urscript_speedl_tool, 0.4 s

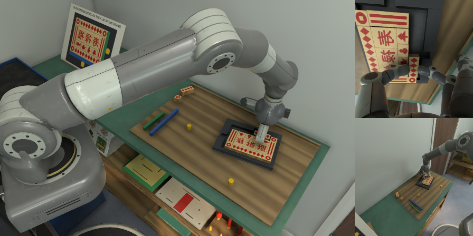R 318 758 715, 2 100 4, 44 -5 90, 16, tips 0 -21 158, 30 107 169, 0 18 160, -30 108 170. Camera 805, 0 68 73, 100 0 0

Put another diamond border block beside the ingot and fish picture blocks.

speedl(in_tool([-0.005, -0.005, 0.002, 0.00, 0.00, 0.00]), a=5)
rq_move(224)
set_thumb([0.000, -0.007, 0.004])
set_index([0.000, 0.000, 0.000])
set_middle([0.000, 0.014, 0.004])
set_ring([0.000, 0.000, 0.000])
